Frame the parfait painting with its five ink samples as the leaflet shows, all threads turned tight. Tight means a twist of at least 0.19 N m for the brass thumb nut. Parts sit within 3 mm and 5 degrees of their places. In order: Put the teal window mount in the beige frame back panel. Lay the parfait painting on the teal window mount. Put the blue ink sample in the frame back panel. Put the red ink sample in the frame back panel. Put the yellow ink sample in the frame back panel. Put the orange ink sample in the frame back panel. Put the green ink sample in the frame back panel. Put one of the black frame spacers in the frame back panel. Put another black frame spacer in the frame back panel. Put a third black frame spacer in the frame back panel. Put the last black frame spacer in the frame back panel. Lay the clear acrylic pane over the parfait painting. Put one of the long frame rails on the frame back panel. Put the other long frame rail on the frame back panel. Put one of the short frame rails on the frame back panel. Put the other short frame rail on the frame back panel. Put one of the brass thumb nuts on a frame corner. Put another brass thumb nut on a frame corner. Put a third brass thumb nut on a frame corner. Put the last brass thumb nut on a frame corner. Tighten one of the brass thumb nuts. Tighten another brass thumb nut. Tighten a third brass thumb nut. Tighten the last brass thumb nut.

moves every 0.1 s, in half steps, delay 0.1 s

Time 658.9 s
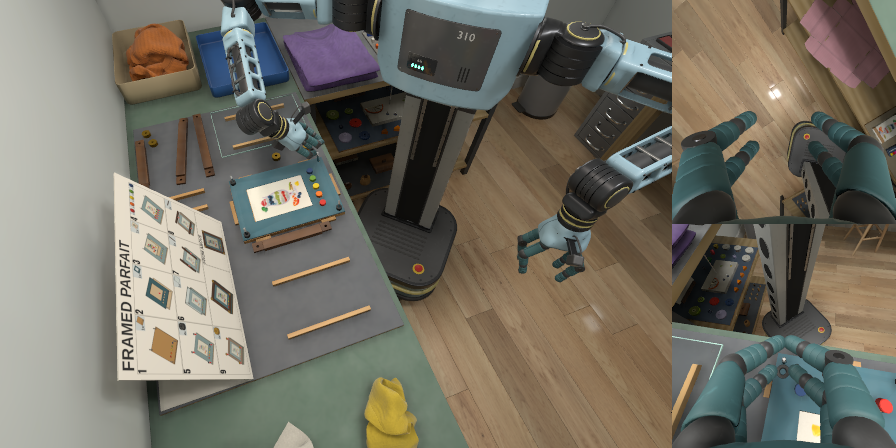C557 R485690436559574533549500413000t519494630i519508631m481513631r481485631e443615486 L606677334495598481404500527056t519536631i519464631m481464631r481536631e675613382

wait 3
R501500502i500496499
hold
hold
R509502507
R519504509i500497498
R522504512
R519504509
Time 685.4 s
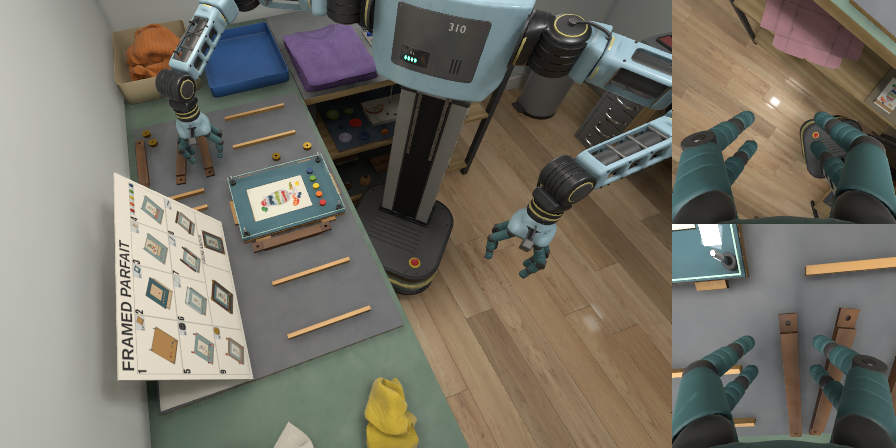C557 R404699437501600499405501470059t519462631i519538631m481537631r481462631e441614497 L594683342486597480418500558059t519537631i519462631m481462631r481538631e669614385

R499504503502496504500 Lt500499500i500501500m500501500r500499500
R503500501 Lt500494499i500509499m500508499r500491499
Lt500501500i500499500m500499500r500501500
R503500501500500500500
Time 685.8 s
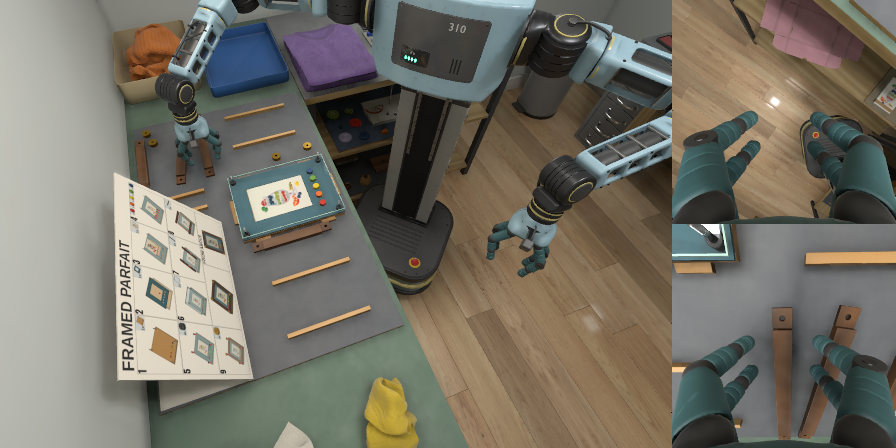C557 R403700438499600500406499467059t519462631i519538631m481537631r481462631e441614496 L594683342486597480418500558051t519534631i519467631m481466631r481533631e669614385

hold
hold
R501498502
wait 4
R504498498 L503500501
hold
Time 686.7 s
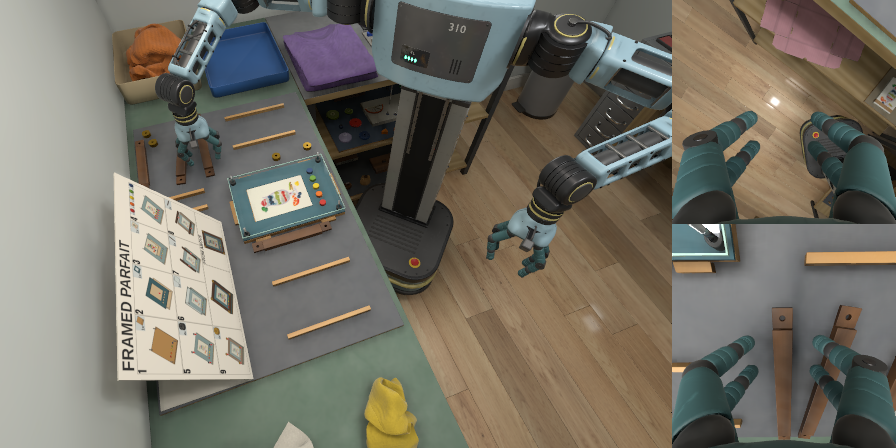C557 R403700438500600500406500467059t519462631i519538631m481537631r481462631e441614496 L594683342486597480418500558055t519535631i519465631m481465631r481535631e669614385

hold
hold
hold
R503518501t500505500i500495500m500495500r500505500
R505534502
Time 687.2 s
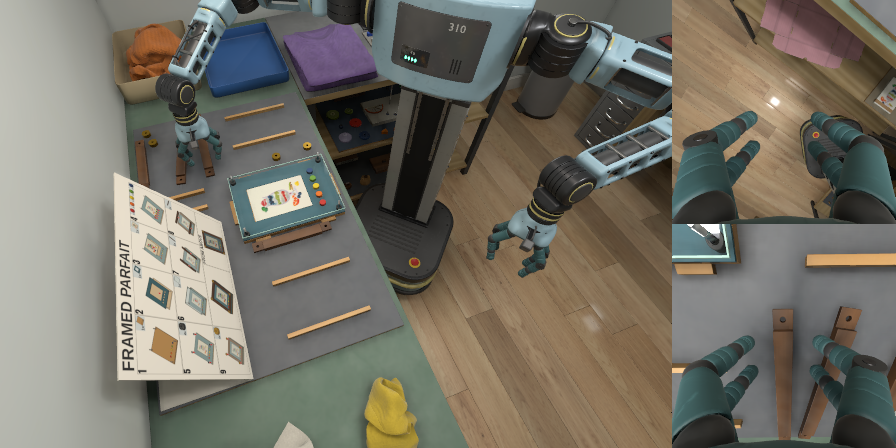C557 R403701437500600500406500467058t519463631i519537631m481537631r481463631e441614496 L594683342486597480418500558055t519535631i519465631m481465631r481535631e669614385

R505542502t500505500i500495500m500495500r500505500
R503534503t500505500i500495500m500495500r500505500
R501522502t500505500i500495500m500495500r500505500
R501512502t500505500i500495500m500495500r500505500
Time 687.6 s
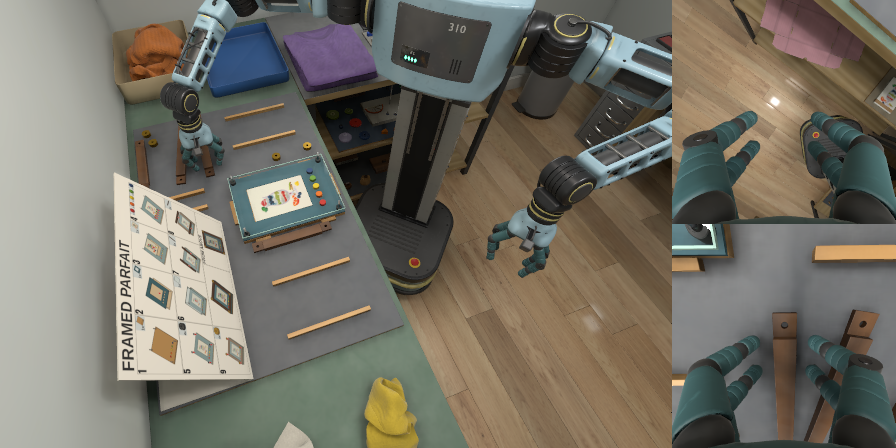C557 R403707438500600500406500467047t519468631i519532631m481532631r481468631e441615494 L594683342486597480418500558055t519535631i519465631m481465631r481535631e669614385

Rt500505500i500495500m500495500r500505500
R503500501t500505500i500495500m500495500r500505500
Rt500505500i500495500m500495500r500505500
Rt500505500i500495500m500495500r500505500
